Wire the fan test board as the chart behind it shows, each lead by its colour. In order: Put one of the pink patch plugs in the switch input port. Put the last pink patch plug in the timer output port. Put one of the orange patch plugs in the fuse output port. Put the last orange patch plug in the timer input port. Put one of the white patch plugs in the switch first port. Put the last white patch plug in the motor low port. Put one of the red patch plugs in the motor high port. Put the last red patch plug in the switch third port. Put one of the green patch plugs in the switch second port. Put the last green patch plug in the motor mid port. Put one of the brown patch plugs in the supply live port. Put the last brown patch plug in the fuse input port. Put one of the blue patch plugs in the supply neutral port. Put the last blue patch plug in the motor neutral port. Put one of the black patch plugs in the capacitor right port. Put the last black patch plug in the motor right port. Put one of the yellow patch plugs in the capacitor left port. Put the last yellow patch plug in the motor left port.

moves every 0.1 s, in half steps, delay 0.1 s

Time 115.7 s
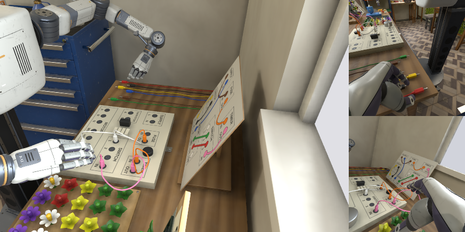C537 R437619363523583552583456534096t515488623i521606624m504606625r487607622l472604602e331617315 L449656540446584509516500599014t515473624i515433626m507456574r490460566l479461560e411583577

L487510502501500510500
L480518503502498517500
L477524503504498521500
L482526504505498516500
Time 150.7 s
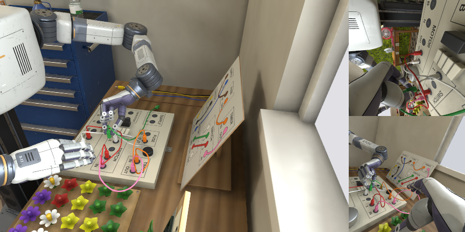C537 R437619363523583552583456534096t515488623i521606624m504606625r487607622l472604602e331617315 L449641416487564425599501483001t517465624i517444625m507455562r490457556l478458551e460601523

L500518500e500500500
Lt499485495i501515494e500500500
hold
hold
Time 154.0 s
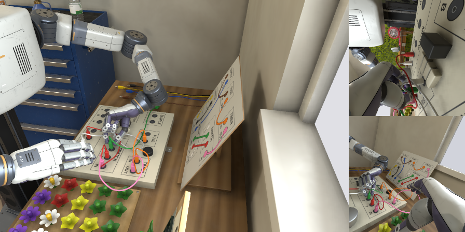C537 R437619363523583552583456534096t515488623i521606624m504606625r487607622l472604602e331617315 L450650416478566428597516484006t515468624i516438625m507456570r490459562l479461558e459606519

L499492497506500501500t501487497i502512497m500500497r500500497l501500497
Lt501489497i502511497m500500497r500500497l501500497
L500504500t501494498i501506498m500500497r500500497l501500497
Li500505498m500500497r500500497l500500498
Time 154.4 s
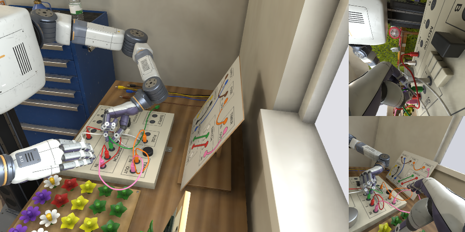C537 R437619363523583552583456534096t515488623i521606624m504606625r487607622l472604602e331617315 L450647415477569431597517484000t515462623i517444624m507456570r490459562l479461556e460605517

L500506500l500500498
L503506499t501492498i501507498m500500497r500499497l500500498
L503508499t502491497i502509497m500500497l500499498
L503510499t502489497i502511496m500500497r500499498l500499498
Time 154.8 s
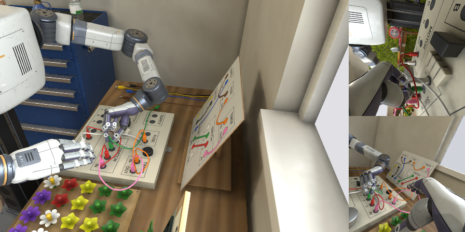C537 R437619363523583552583456534096t515488623i521606624m504606625r487607622l472604602e331617315 L450648415477568431597517484000t514461623i516444625m507456566r490459558l479461553e460605517

L502512501t502487496i502514495
L503516502t503486495i502516494m500499498r499499499l500499499
L506518501t504485494i503517493r499499499l500499499
L506518501i503518492
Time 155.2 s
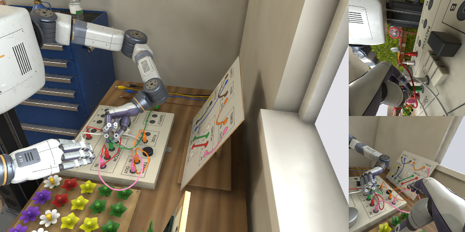C537 R437619363523583552583456534096t515488623i521606624m504606625r487607622l472604602e331617315 L450649416477568431597517484000t512459623i516443625m507455563r490458557l478459552e460605517

L504518500t504485494r500499499l500499499
L504516500
L506516501
L504516500
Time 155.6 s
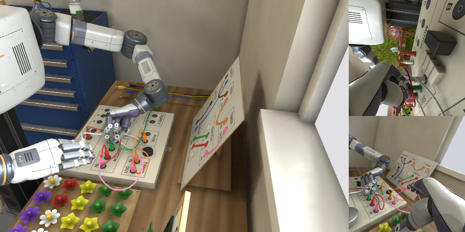C537 R437619363523583552583456534096t515488623i521606624m504606625r487607622l472604602e331617315 L451650415477568431597517484000t512458622i516443625m507455563r490457556l478458551e460606517

hold
L502516501
L500518500
hold
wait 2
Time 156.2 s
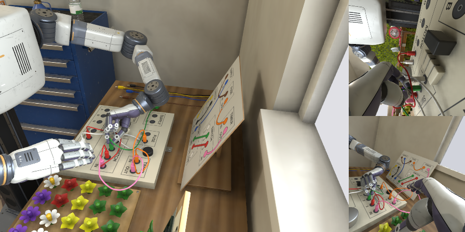C537 R437619363523583552583456534096t515488623i521606624m504606625r487607622l472604602e331617315 L451650415477568430597517484000t512458622i516442625m507455563r490457556l478458551e460606516

L501514503t505488496i503517494m500500501r500500501l500501501
L501512503t504498499i501508497m500502503r500500503l501502502
L502506501t504509502i500497500m499500506r500502507l501501505
L502498501503500499500t503512502i499494500m499501506r500502508l501501505
L502484505505500498500t503515502i499490501
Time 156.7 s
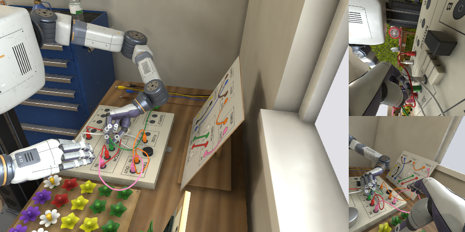C537 R437619363523583552583456534096t515488623i521606624m504606625r487607622l472604602e331617315 L451650415477568431597517484000t512460623i516442625m507456566r490458559l478460553e460606517

L502464508509500496500i499492501m500500502r500501503
L505446512520500493500t500504500i499496500m500500502r500500502l500500502e513446501
L506434515531500490500m500500502
L507426520543500485500t500499500i500501500m500500502r500500501l500500502
